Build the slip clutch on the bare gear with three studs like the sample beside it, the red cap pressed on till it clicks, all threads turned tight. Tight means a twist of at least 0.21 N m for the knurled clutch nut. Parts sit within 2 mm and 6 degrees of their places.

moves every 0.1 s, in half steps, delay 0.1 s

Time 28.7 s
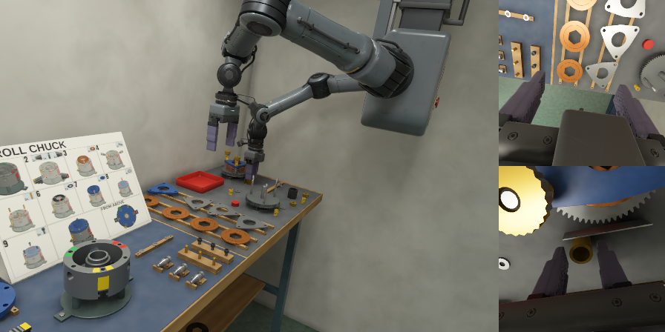C516 R518628627500600500547500588040e577516636 L487568510500600500547500588094e505475443

hold
hold
hold
R500496500
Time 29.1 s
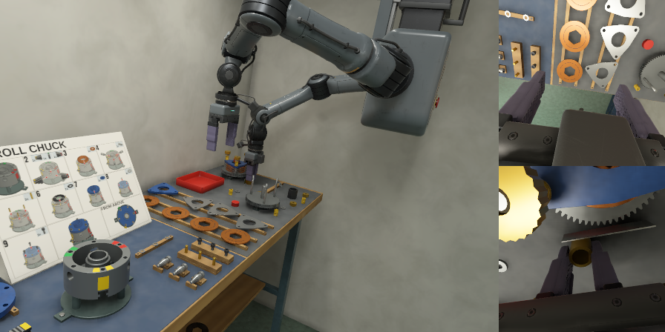C516 R518629627500600500547500588027e577517635 L487568510500600500547500588094e505475443

R500480500
R500458497500500500490
R503434479
R508420454e508446519
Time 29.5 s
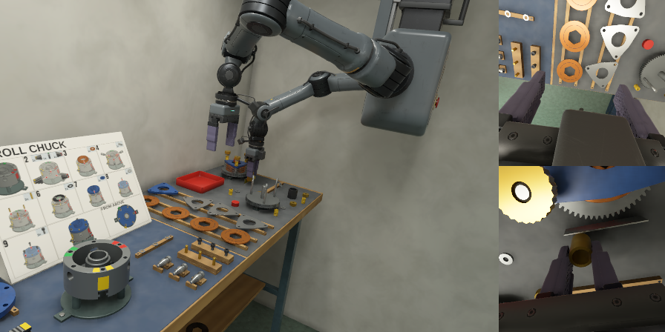C516 R518623626500600500547500588027e578514637 L487568510500600500547500588094e505475443

R517440421e501462507
R521466394e491486492
R528480380e481496480
R525478380e474496472
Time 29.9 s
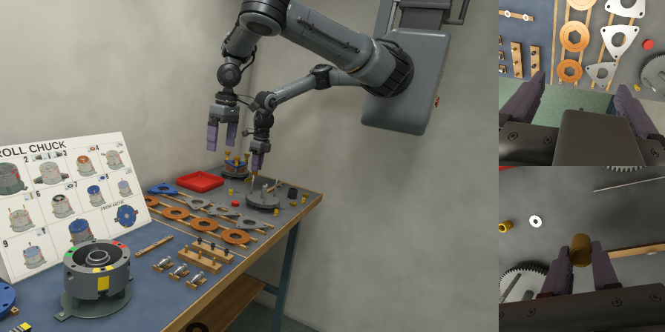C516 R522612607500600500547500588027e578506639 L487568510500600500547500588094e505475443

R524478381e472500466
R526478382e470504460
R526480385e466504453
R524484391e466502450
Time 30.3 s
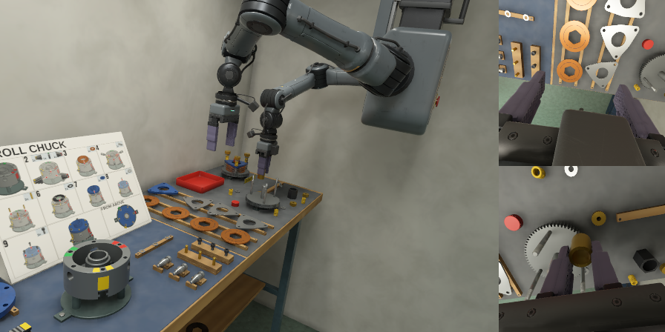C516 R528606581500600500547500588027e572506632 L487568510500600500547500588094e505474444

R517494421
R508504454
R505506481
hold
